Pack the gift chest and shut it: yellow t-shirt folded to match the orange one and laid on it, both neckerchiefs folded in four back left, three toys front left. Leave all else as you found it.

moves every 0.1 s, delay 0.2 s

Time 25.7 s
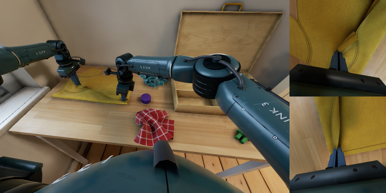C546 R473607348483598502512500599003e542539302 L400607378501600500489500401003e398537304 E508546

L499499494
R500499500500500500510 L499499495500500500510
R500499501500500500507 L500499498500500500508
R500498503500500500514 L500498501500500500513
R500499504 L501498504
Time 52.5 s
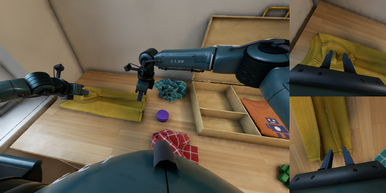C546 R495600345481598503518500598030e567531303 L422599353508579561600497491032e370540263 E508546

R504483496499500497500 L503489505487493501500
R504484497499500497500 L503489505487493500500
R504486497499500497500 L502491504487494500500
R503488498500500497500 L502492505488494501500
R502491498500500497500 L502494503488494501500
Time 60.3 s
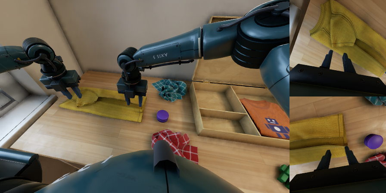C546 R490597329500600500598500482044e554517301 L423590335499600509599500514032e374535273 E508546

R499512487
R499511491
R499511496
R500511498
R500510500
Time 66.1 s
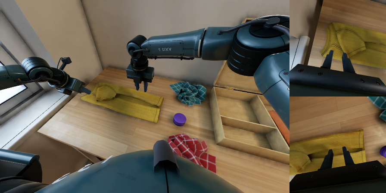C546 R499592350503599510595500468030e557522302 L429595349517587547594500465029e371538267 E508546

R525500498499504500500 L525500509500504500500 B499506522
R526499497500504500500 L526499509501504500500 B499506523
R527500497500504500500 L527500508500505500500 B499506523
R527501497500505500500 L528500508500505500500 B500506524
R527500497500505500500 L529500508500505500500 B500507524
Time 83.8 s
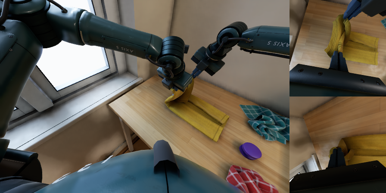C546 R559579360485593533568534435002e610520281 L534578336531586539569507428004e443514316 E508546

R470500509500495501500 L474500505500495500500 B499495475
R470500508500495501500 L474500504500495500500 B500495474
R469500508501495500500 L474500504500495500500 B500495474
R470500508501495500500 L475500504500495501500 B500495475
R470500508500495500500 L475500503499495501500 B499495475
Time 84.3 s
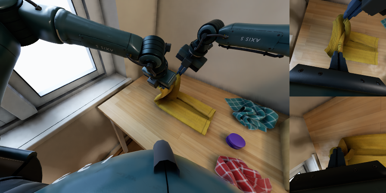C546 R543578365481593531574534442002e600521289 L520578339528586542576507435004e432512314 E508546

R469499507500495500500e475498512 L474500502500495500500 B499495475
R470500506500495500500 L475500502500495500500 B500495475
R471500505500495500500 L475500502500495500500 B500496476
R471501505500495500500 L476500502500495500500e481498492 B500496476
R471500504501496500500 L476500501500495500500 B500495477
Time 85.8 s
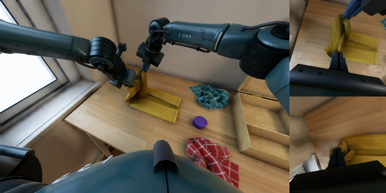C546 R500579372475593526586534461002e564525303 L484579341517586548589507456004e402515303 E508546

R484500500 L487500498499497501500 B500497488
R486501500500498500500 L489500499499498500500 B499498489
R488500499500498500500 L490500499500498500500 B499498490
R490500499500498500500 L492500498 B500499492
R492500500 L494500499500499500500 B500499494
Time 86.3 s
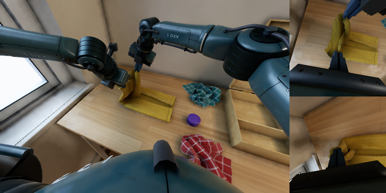C546 R491578372474593525587534465002e556526303 L477578340514587548591507460004e397515299 E508546

R494500501500499500500 L494500500500499500500 B500499495
R495499500 L496500499500499500500 B500499496
L498500499 B500499497
R498501500
hold
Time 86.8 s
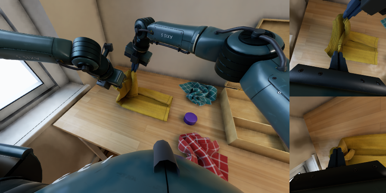C546 R487578372473593524588534467002e552527303 L474578340513586549592507462004e394516297 E508546

R500500500
hold
hold
R500500500
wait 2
R503500499501500501500 L503500499500500501500
R507501498501500503500 L507500497501500502500
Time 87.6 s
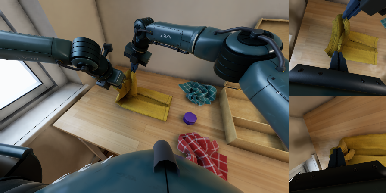C546 R487579372473593524588534467002e552527303 L473578340513586549592507462004e394516297 E508546

R512501496501500504500 L512501496501500503500
R516501494501500503500 L515502494501500503500
R519501493501500503500 L519502493501500503500
R521502492501500503500 L521502492501500503500
R523503492501500503500 L522502492501500503500
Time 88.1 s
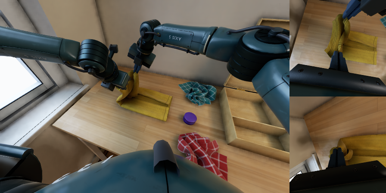C546 R491579370469592526587538468002e561526303 L478579338510586550592511462004e400514300 E508546

R523502492501500503500 L522502492501500502500e528490512
R521502492501500503500 L521502492501501502500e528492511
R519503492501500503500 L519503493501501503500
R517504493501500503500 L517504493501500503500
R516505494501500503500 L516505494500499504500
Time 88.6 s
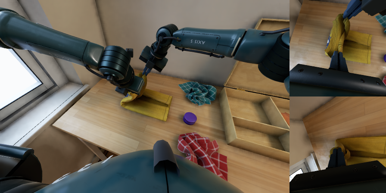C546 R503580366464589528584544469002e578526300 L489580334506586551591516462004e414510308 E508546

R515506494501500503500 L515506494500499504500
R514508494501500503500 L514508494500500504500
R514509494501500503500 L514509495500500504500
R514510495501500503500 L514510495500500504500
R513511495501500503500 L513510495501500504500
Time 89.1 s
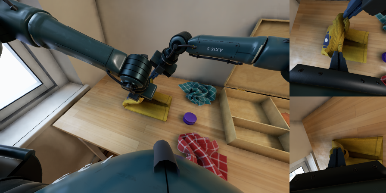C546 R511583363459586530582549470002e589528297 L498583330500585552590522463004e428510312 E508546

R512511495502500503500 L512511495501500504500
R511510495502500503500 L511511496500499504500
R510511496501500503500 L510511496500499504500e523502502
R509512496501500503500 L509511496500500504500
R509512496501500503500 L509512496500500504500
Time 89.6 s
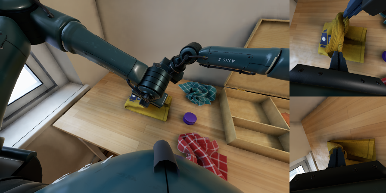C546 R518589360455583532579554472002e598532293 L504589328494585552589529464004e441512315 E508546

R509513497501500503500 L509514497500500504500
R509515497501500503500 L509515497500499503500
R509515496501500503500 L508515497500499503500
R508515496501500503500 L507515497500500503500
R506513497501500502500 L507513498500500504500
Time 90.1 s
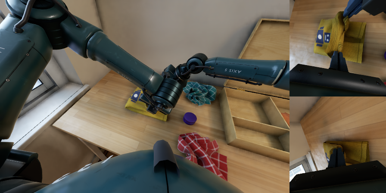C546 R523595358450580534576559473002e604537289 L509596326487584553587535464004e452515316 E508546

R505512498501500502500 L506511498500499504500
R504508499501500503500 L504508498500499503500
R503505499501500503500 L502505499500500503500
hold
R500501500
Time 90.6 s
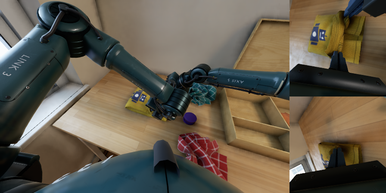C546 R526602357446577535573563474002e608542286 L513602325481583552585541466004e460519316 E508546

hold
hold
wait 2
R501500500 L501501500
R502501499 L502501499
R504501498 L504502498
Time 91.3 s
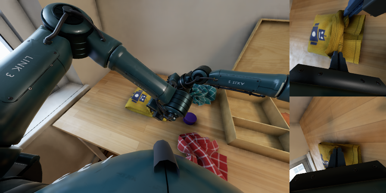C546 R526602357445576536572564474002e608543286 L513603325480583552584542465004e461520316 E508546

R506502498 L506503497
R507502498 L507503497
R506502497 L507503497
R506501497 L507502498
R506501497500500500508 L506501498500500500507
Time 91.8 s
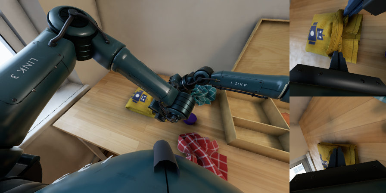C546 R528603356445576536572564474002e610543285 L515604324480583552584542465004e464521316 E508546

R505501498 L506501497
R504501499500500500517 L505500498500500500515
R504501499 L505500498
R504501499500500500511 L504500498500500500511
R503501499 L503500498
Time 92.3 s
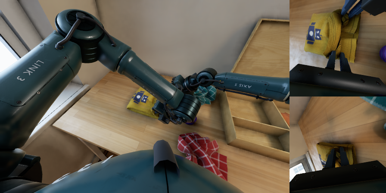C546 R531604354445576536572564474019e612544283 L518604322480583552584542465019e467522315 E508546

R502501499499500499500 L502500499
R502498499498500495500 L501498499498500497500
R502495499497500491500 L500496499496500493500
R501491499496500489500e490479510 L498492498495499491500e487498502
R502489499495500489500 L499489497495499491500e478492503
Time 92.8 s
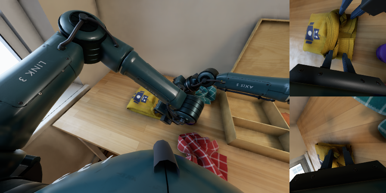C546 R533604354447578535574562473030e612543282 L520604321481584551584541465030e467522315 E508546

R502486500495500489500 L499486496494500491500
R502485500496500489500 L498484496494500491500
R501484500496500489500 L498484496495500492500
R501485499495500489500 L498485496495500492500
R501485500495500489500 L498486496495499491500
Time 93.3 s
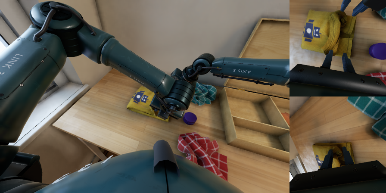C546 R534597354464589528584544469030e606533287 L519598320495590543590523462030e455519317 E508546

R501487500496500489500 L499487497495499491500
R501491500496500489500 L499490497495500492500
R500494500496500490500 L499494498495500492500
R500497500497500493500
hold
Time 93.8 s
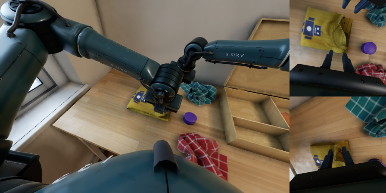C546 R534590353483596521591524466030e598525292 L518590318509593534592505462030e443518317 E508546

L501500500500500500500
hold
L500500500
hold
hold
hold
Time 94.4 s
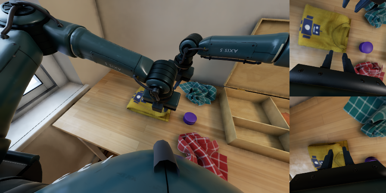C546 R534590353489598518592517466030e595523293 L518590318513594532592500462030e440519317 E508546

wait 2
B501500496
B504498483
R500500500 B509495465
B513493449
B515492443
B513493447
B510495460
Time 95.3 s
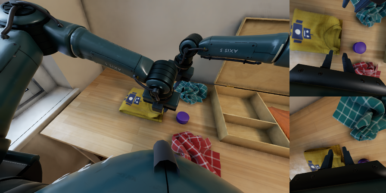C546 R534590353489598518592517466030e595523293 L518590318513594532592500462030e440519317 E508546

B505498478
hold
hold
hold
hold
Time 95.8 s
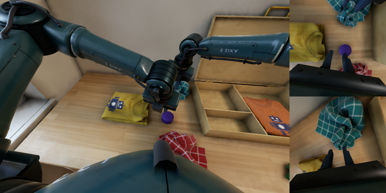C546 R534590353488598518592517466030e595523293 L518590318513594532592500462030e440519317 E508546

R501499498499496498500 L495499501498501501500
R503497496498492497503 L487497502497502502503
R505496494498490496500 L477495505496503503500
R507494491498490496503 L470494506496503503505
R508493488497490496500 L463493508496503503500
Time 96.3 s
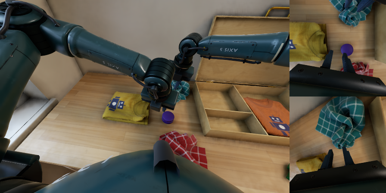C546 R535589352490598516595514471032e594523293 L516589318512595530592501461030e438519317 E508546

R509492486497490496500 L458492509496503503500
R509492485498490496500 L456491510496503503500
R509491483498490496504 L457491510495503503503e460499483
R508492483497490496500 L460492510495503504500e465498483
R507493483497490496500 L465494509496503504500
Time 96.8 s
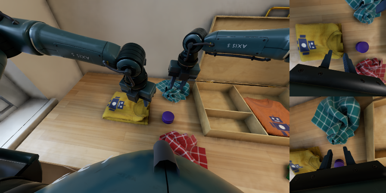C546 R539586346495599511599506488035e597521291 L496585323508597522589503455035e417519312 E508546

R504496483497490496500 L475496507496503503500
R502497483498490496503 L484497507496504503503
R499498483499489497500 L493498508496508503500
R495499483500486499500 L498500509496513502500
R492500481500485499500 L502501511497516501500
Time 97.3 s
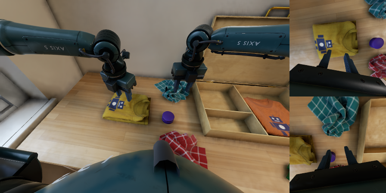C546 R542582337501600506600499507042e600518288 L480582327504599514586504449041e405519306 E508546

R490501479500485499503 L503501514497516501503
R487500477500485499500 L504501518496516501500
R485500476500485499500 L504501521496516501500
R484500476500485499500 L504502522496516501500
R483500477500485499500e494494502 L504502522497516501503
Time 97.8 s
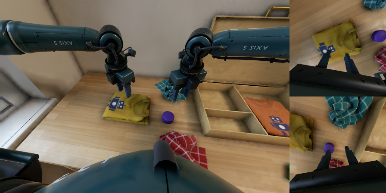C546 R537582326502600507594496533045e602517287 L481583334504600506569502428044e407521308 E508546

R482500479500485499500e490493504 L504502522497517501500
R481500480500485499504 L504502522497517501500
R481500483500485499500 L504502520496516501500
R481500486500485499500 L503502517496516501503
R481500491500485499500 L502502514497516501500
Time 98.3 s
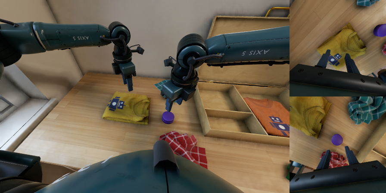C546 R528582315502600508582494558049e598514289 L483584346502600498545497411047e415524313 E508546

R481501495500485499500 L502503510497516501500
R479503499500485498500 L503504507497514500500
R475505502501486497500 L506506504498511498500
R470508504501486497500 L509508502499509497500
R466511504501486497500 L512510501499509497500
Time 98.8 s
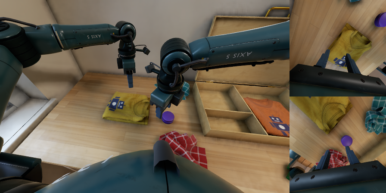C546 R518583310502600508562492578049e589514293 L484585352499600491518491402050e422527316 E508546

R464514505501486496500 L514510501498510497500
R464515506501486496500 L516511500498510497500
R466515505501485497500 L515511500498509498500
R471513505501485497500 L513510499498509498500e512504503
R478510504501486497500 L510507499498510497500
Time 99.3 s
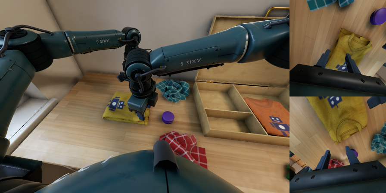C546 R500589313507599511539487591049e569518300 L491590353502599487499487401050e427531318 E508546

R485507502501487497500 L506504500499509497500
R493503501500492498500 L503502500499505498500
hold
L501500500
R500500500
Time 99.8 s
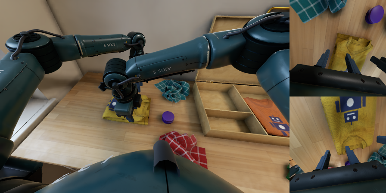C546 R490594314510599514517485597049e557521302 L495594353504599483484484403050e431533319 E508546

hold
R500503501 L499503499
R500507502 L499507498
R499512504 L498512496
R499515505500499500503 L497515495
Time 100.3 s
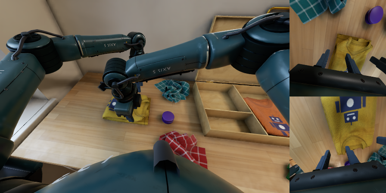C546 R489594315510599514517485597049e557521302 L495594352504598483484484403050e431533319 E508546

R499517505 L497517495
R499517505 L498518495
R499516504 L498517496
R500514503501500500503 L499514497
R500511501501500500503 L499511498
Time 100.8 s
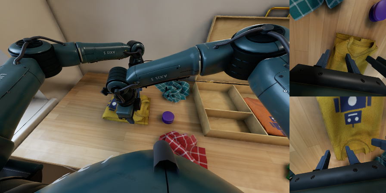C546 R489602317510599514516485598049e555526303 L494602350504598483484484403050e429537319 E508546

R500509500 L499510499
R500508500 L500508501
R500507500 L501506501
R500505500 L500505500
R500503500 L500504500
